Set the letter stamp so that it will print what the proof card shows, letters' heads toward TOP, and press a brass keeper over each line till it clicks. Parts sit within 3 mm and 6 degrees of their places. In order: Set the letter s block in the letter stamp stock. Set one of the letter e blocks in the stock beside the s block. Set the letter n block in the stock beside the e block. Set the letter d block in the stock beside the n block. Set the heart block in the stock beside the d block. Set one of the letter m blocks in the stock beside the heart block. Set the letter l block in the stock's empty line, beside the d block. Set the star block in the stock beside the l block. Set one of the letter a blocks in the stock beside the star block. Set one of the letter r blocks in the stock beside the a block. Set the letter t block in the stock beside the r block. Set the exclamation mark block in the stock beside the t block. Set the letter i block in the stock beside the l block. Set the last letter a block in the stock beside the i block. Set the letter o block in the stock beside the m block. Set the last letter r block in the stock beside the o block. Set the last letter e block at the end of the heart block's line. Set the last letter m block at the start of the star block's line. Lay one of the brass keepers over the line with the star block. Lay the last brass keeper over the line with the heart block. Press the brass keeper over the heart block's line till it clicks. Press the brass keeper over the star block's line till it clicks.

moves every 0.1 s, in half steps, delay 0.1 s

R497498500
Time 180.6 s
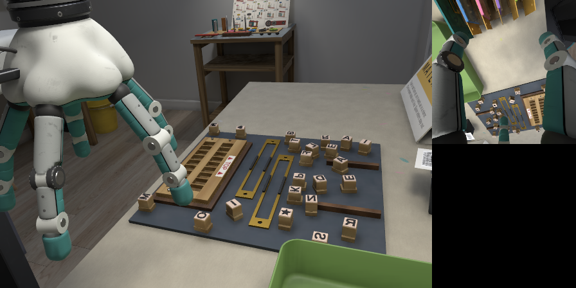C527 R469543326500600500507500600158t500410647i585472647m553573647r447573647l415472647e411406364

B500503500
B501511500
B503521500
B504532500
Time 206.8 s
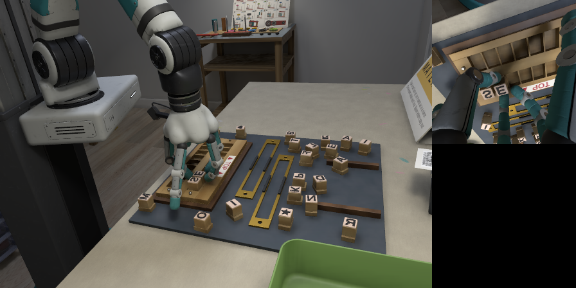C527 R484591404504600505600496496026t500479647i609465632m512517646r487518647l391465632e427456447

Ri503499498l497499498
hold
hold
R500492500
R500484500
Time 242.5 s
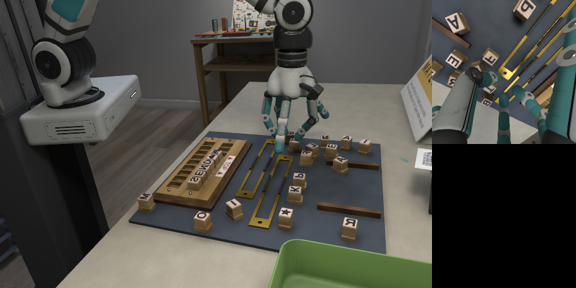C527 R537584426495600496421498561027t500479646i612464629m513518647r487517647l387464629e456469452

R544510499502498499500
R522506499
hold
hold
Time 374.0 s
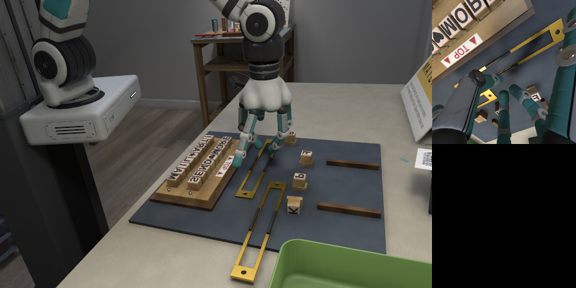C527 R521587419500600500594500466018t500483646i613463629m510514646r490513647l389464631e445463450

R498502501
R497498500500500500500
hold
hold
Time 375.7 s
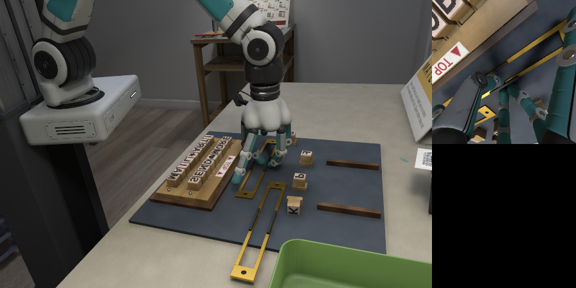C527 R521596420500600500593500463010t500487646i613463629m508511647r492510647l390464631e450466448

Rt500500501i500501500m499499500r501499500
R499500498t500501500i499500500m499498499r502499499
R498500491t500504498i497501502m497496498r503496497l501500500
R498498484500498500500t500501500i501499499m499499500r501499500l498500498
R499498476500496500500l497499497
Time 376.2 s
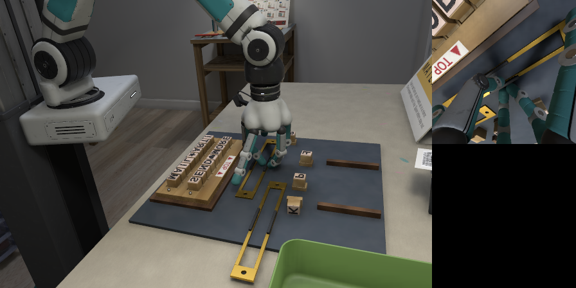C527 R521597419500600500593500463006t500489646i611464630m507509646r493508646l389464631e450467448

R503498470500494500500l496499496
R503498473t500501500
R500498480500498500500t500500499m500501500r500502500l497499497
R500498490t500496499m502504499r498504499l498499498
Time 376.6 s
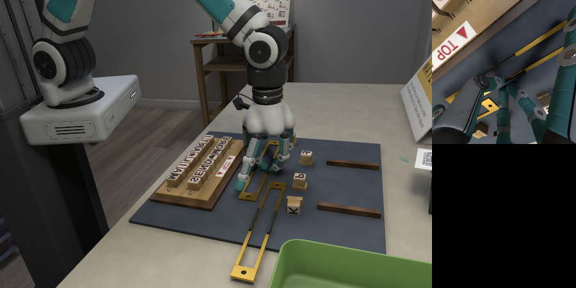C527 R521596414500600500594500466007t500488647i613463629m507509647r493509647l390464632e451468446

Rt500495499m502505499r498505499
Rt500495500m502504500l496499497
Rt500498500
Rl498499498
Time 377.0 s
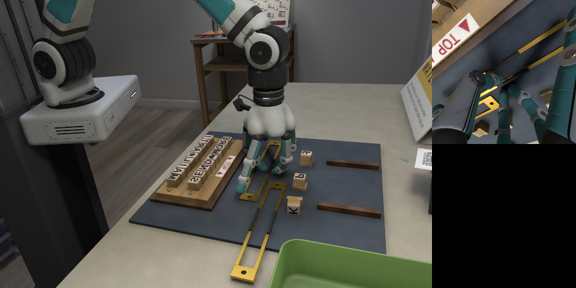C527 R522596412500600500594500467016t500483646i613463629m509513646r491513646l389464631e451468445

Rt500501500
R497488500
R497478500
R497466500
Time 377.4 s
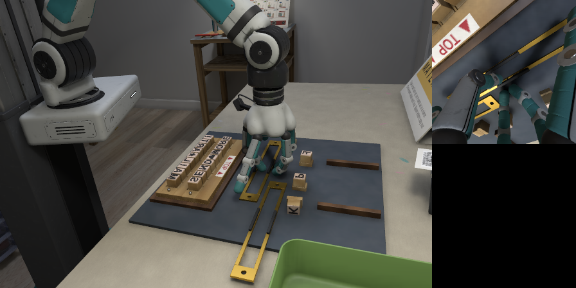C527 R522596412500600500594500467017t500483646i613463629m509513647r491514646l387463629e451468445

R500456500
R500452500
R498456501
R497472500
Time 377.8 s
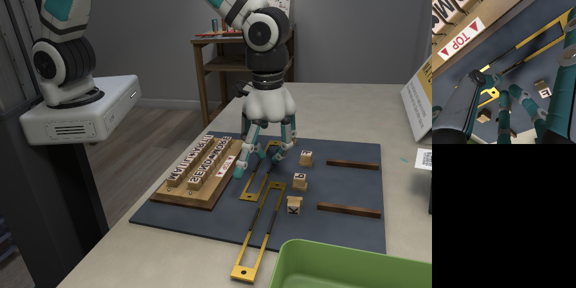C527 R522587412500600500594500467017t500483646i613463629m509513647r491514646l387463629e447465447

hold
hold
hold
Rr499500500
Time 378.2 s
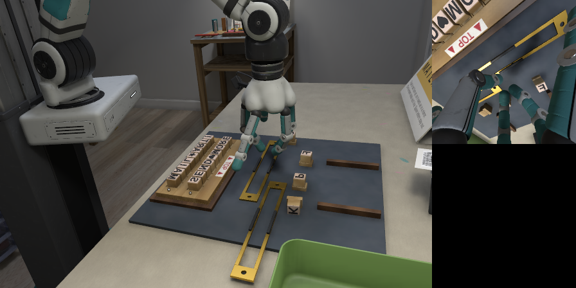C527 R521584412500600500594500467017t500483646i613463629m509513647r491514646l387463629e445464448

Rt500489504m507509504r493508504
Rt500466508m520528507r479528508
Rt500444504m530542505r467546504
Rt500447498m536549496r466547497
Rt500460493m526535493r475534493
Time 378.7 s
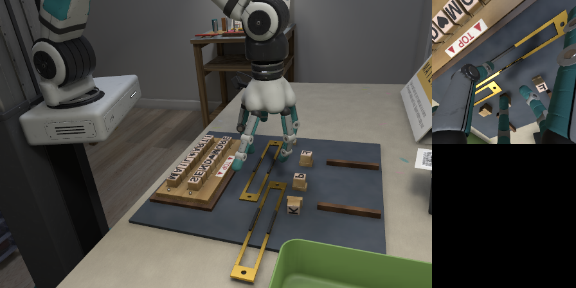C527 R521584412500600500594500467080t500450654i613463629m527538654r472538654l387463629e445464448

Rt500478494
hold
hold
R499480496t500503499m500500499r500500499
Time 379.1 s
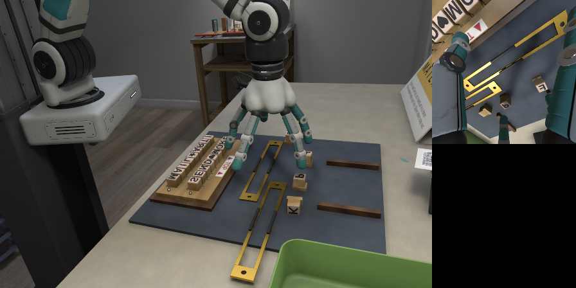C527 R521584412500600500594500467158t500409647i613463629m552572647r448572648l387463629e445464448

R497464490t500507500m497496500r503497500
R494466482t500509500m495494500r505494500
R493478478t500510500m494492500r506492500
R494488472t500510500m494492499r506492499
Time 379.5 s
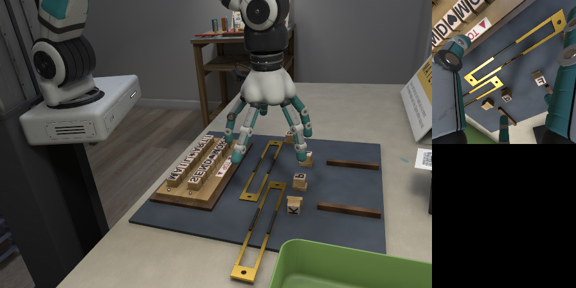C527 R521579410500600500594500467153t500416647i613463629m549568647r450568647l387463629e443463448

R492494469t500508499m494492499r505492499
R491498467t500506500m494492500r505492500
R492498469t500505500m494492500r506492500
R492498469t500506500m494491500r507491500
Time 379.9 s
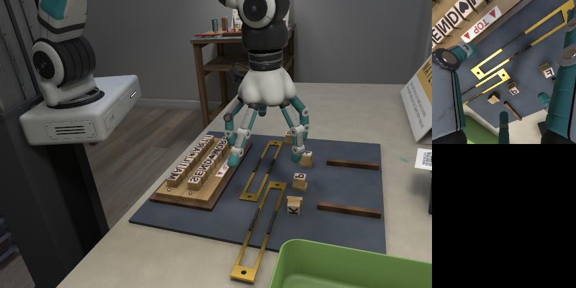C527 R520577404500600500594500467128t500427647i613463629m542558647r458558647l387463629e443463446

R491498467500502500500t500507500m493491500r507491500
R492500469t500508500m493491500r506491500
R492498469t500508500m493491500r506491500
R492498469t500508500m493490500r507491500
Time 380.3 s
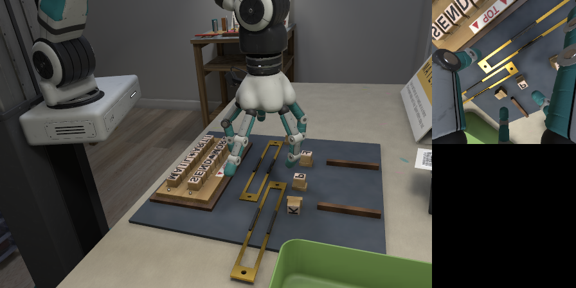C527 R518577397500600500594500466105t500435647i613463629m534547647r466547647l387463629e443464443

R492498469t500508500m493490499r507491500
R492500469499502498500t500508500m493490494r507491495
R492498469t500509500m493491490r507490491
R491498467t500510500m494491488r507491488
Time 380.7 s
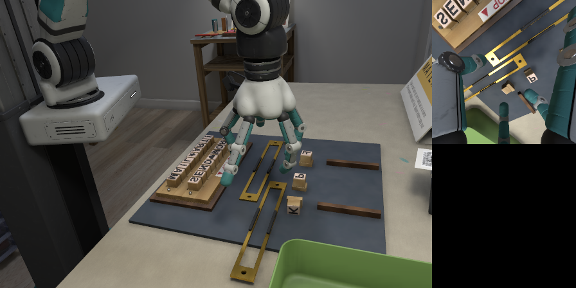C527 R517577390500600500594500465079t500446647i613463629m525535645r474536646l387463629e443465440

R491498467t500511496m498496494r503496494
R492498469t500511492m498496495r503496494
R492498469t500511489m499498498r502497497
R492498469t500510490
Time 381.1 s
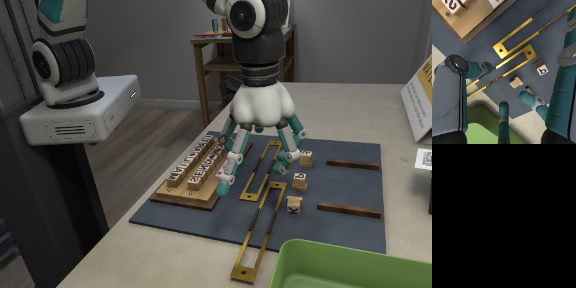C527 R515577383500600500594500465056t500459643i613463629m520527634r480527635l387463629e443466437

R493498468500502500500t500509497i498501502m497496498r503496497l501501501
R492502469t500497503i500501500m499500500r500499500l500501500
R491510472t500498499
R493520473t500502497i501500500m499499499r501499499l500499500
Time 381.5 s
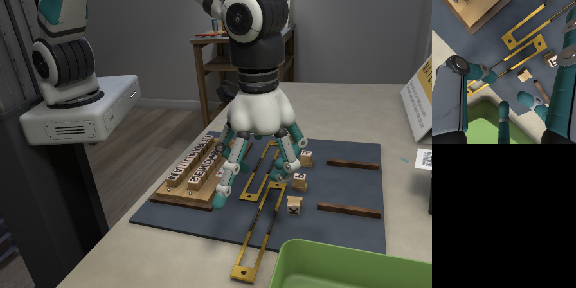C527 R514578376500600500593500464044t500469636i612464630m517524632r483524632l388464630e444468433

R494532475t500510494i496501503m495493496r505494496l505501504
R494544482t500501498i500499500m501501500r500501500l500499500
R496548488i501499499r498503502l499500499
R496530495t500496501
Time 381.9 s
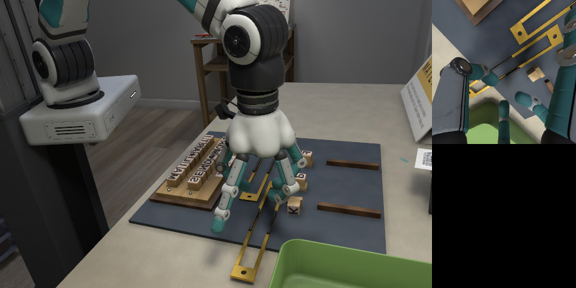C527 R513585371500600500593500464037t500473632i611464631m515521630r485521630l390464631e446472429

R499508498
R498498501
hold
hold
R498508501
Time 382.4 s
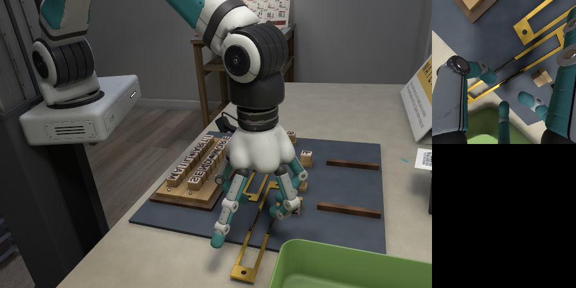C527 R512589370500600500593500464046t500469633i613463629m518525632r482525633l388464629e447473428

R498520501
R498528501
R498528501
R498528501
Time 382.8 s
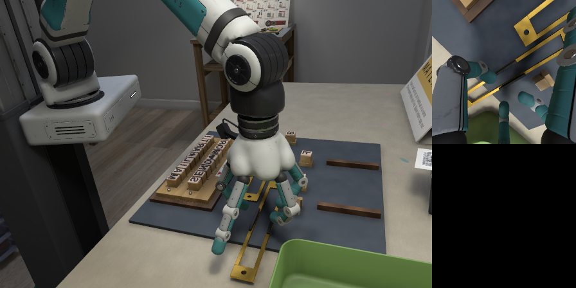C527 R512593370500600500593500464046t500469633i613463629m518525632r482525633l388464629e448475427

R498526501
R498522501
R498516501m500499501r501498500
R498508501t500504500m498496501r503496500
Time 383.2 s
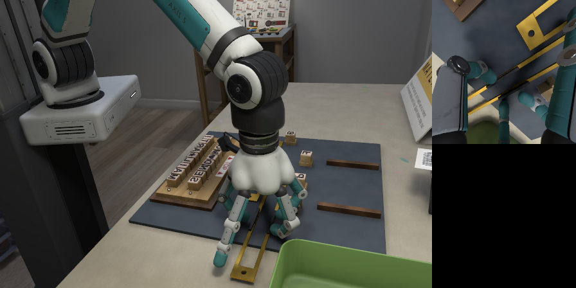C527 R512599370500600500593500464046t500469633i613463629m518525632r482525633l388464629e450477425

Rm497496500r503496500
Rm497496500r503496500
R497498500t500504500m496496500r500500499
Rt500503499i499500501m499499499r501498499
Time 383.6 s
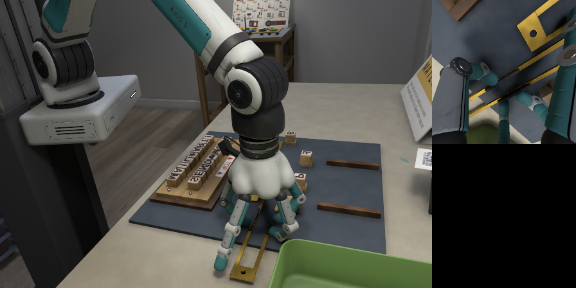C527 R512600370500600500593500464039t500472633i613463629m516522633r484522633l388464629e451478425

Rt500504497i495502505m499498497r502497497l505502504
Ri494502505m499497497r502496498l506502505
Rt500504498i494502505l506502505
Ri494502505l506502505
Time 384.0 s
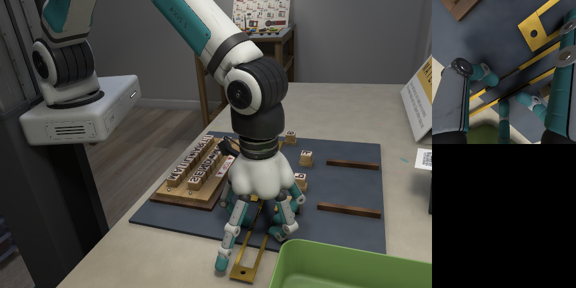C527 R512600370500600500593500464038t500473632i610464631m515522632r485522633l391465632e451478425

R500492500i494502505l506502505
R500484500l506502504
R500476500i494502505l506502504
R498472501i494502505l506502504
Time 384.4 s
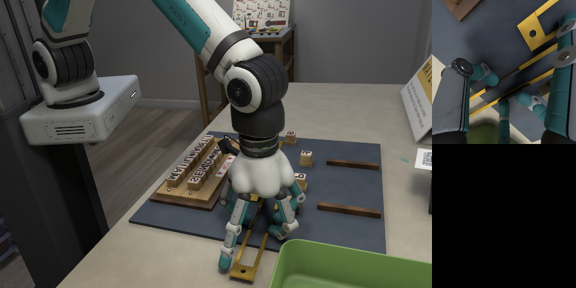C527 R512599370500600501593500464038t500473633i606465635m515522632r485522633l398467638e450477425

R498468501i494502504l506502504
R498462504i498501502
R491442514
R479428528499500498500i499501500
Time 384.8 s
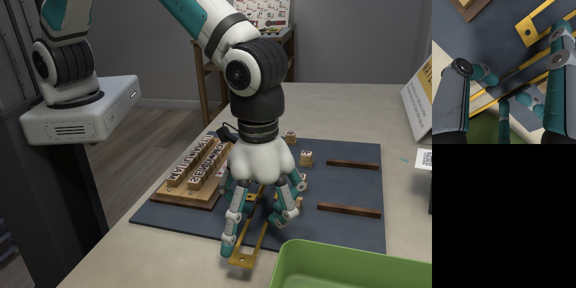C527 R512592370500600500593500464038t500473633i599467640m515522632r485522633l405469642e448474427

R466438548498500497500i500501500
R456460565498500494500i499500500
R448478581497500492500i497501502
R441488589497500492500
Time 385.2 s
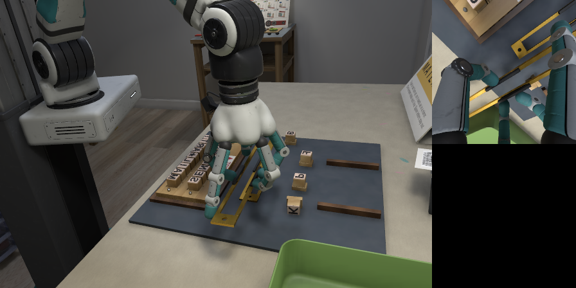C527 R506581379503600499593497464038t500473633i599468640m515522632r485522633l406470643e438464437

R438494591498502491500
R438496591500502493500
R439500593498500494500
R440506590497500492500
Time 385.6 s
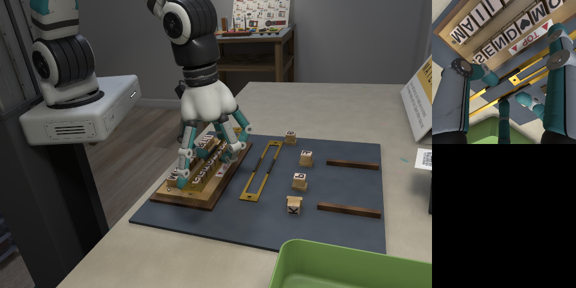C527 R494579399509599496593490464038t500473633i596469642m515522632r485522633l406470643e424455451

R444516582500500493500
R451526571501500494500
R462536553499500496500
R475540536
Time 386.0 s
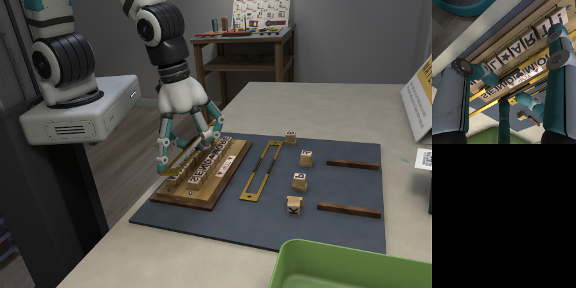C527 R482583417515599494592484464037t500473633i596469642m515522632r485522633l406470643e411451462

R488526517
hold
hold
Rt500504497m500497499r501496498
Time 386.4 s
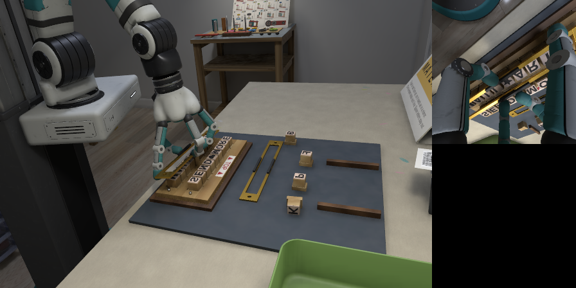C527 R479589422516599493592483464037t500473633i596469642m515522632r485522633l406470643e411451462

hold
hold
hold
hold
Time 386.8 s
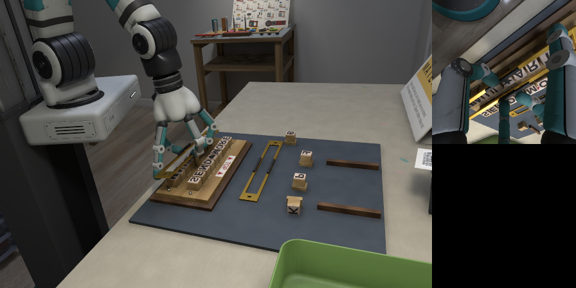C527 R479589422516599494592483464037t500473632i596469642m515522633r485522633l406470643e411451462

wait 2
R499504498506498491500
R499510498511498484500
R496510498509500488500
R497510500
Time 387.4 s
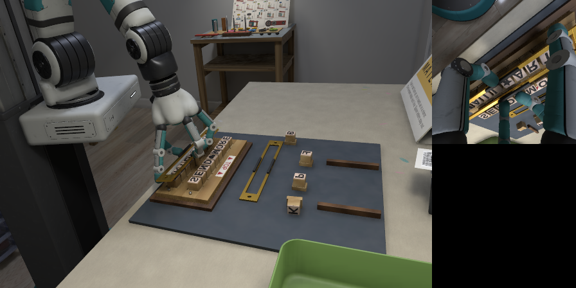C527 R479590422521598498591479464037t500473632i596469642m515522633r485522633l406470643e412451461

R502506499499500498500
R504502499
R503504498
R502506499503500500500
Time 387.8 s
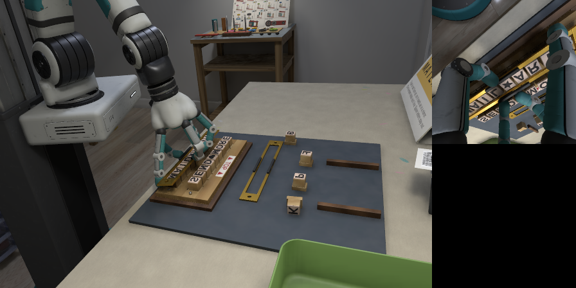C527 R479591422523597498590478463037t500473632i596469642m515522633r485522633l405469642e412451461

R502506499505500504500
R500508500506498505500
R500510500505498504500
R500510500504498502500
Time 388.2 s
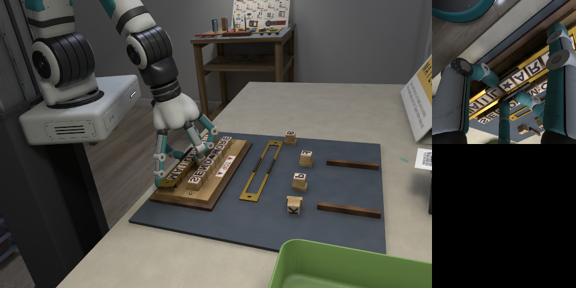C527 R479592422519598498591481463037t500473632i596469642m515522633r485522633l405468642e414452459

hold
hold
hold
R500500500t500502499m500498499r500497499l501501501
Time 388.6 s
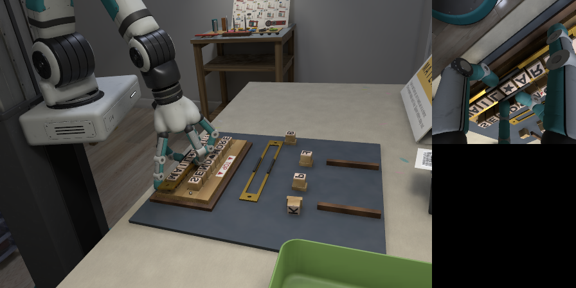C527 R479593422518598499591483463037t500473632i596469642m515522633r485522633l404466641e416452458

Rt500499500m499500500r500499500l500499500
Rm500501500r500501500l500501500
Rm501501500r499501500l500501500
Rt500499500m502502500r499502500
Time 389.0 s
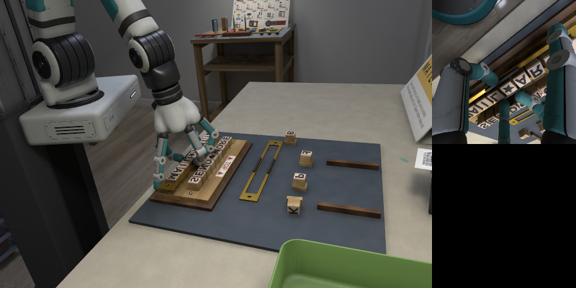C527 R479593422518598500591483463038t500472632i596469642m515522633r485522633l403465641e416452458

Rt500498500
Rt500497500m502502500r498502500
Rl501502501
hold
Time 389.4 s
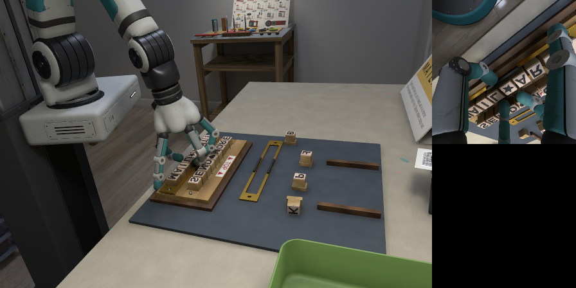C527 R479593422519598500591483463042t500471632i596469642m517524633r483524633l403465641e416452458

hold
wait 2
R502492499l501503501
R500484500
R500474500
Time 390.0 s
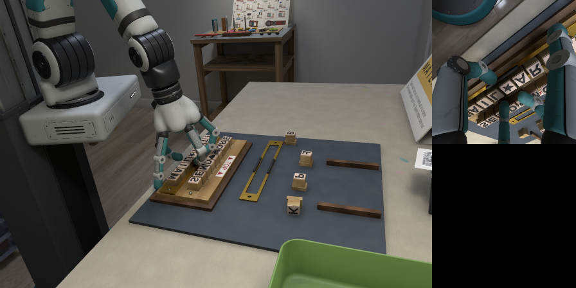C527 R479592422518598500591483463045t500469632i596469642m518525633r482525633l404465641e416452458

R502468499
R516468498501500502500i506498496m500501500l494498496
R533472498501500504500i511496492l489497492
R561480495502500509500i511496492l488496491
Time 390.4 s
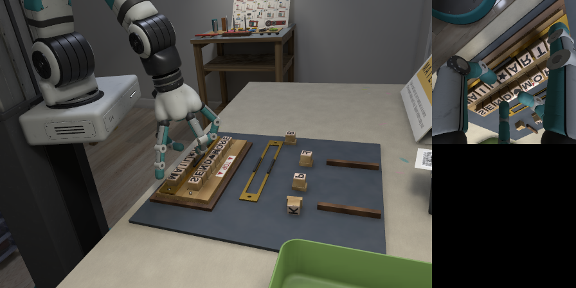C527 R482586422518598500591483463045t500469632i599468640m518525633r482525633l401467640e412451461

R581486492501500512500i510497492l490497492
R600494490500500513500i507498494l493498495
R610500491500500513500
R606510491500500513500i503499497l498500498
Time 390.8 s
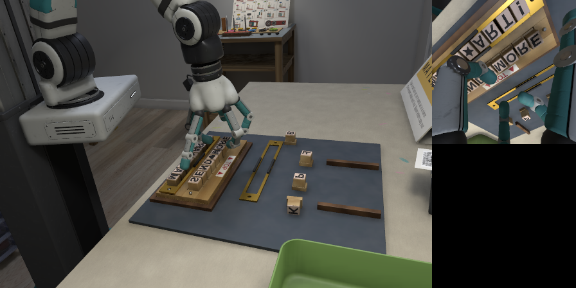C527 R500584420509600500593492463046t500469632i611464631m518525633r482525633l389463630e424454456

R591516492498498511500l499500499
R566520496499498508500
R543522498501500504500
R519514498
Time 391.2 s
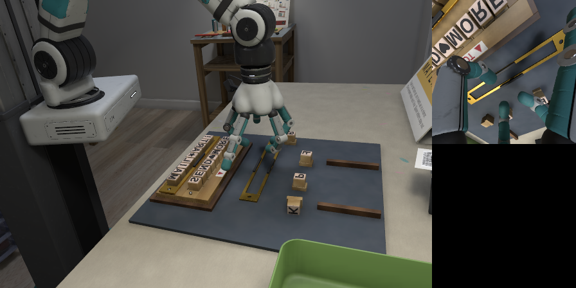C527 R518588418500600500593500464046t500469632i613464629m518525633r482525633l387463629e443462450

R504502499
hold
hold
hold
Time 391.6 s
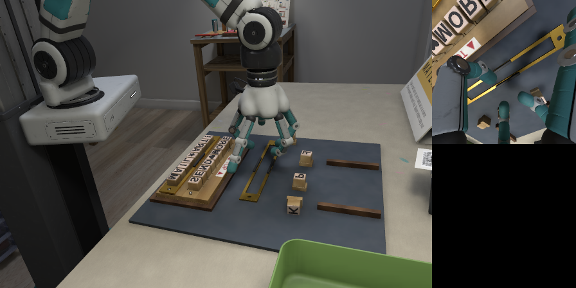C527 R520589418500600500593500464046t500469632i613463629m518525633r482525633l387463629e445463449

hold
R497510500
R497522500
R499528498
R500530500
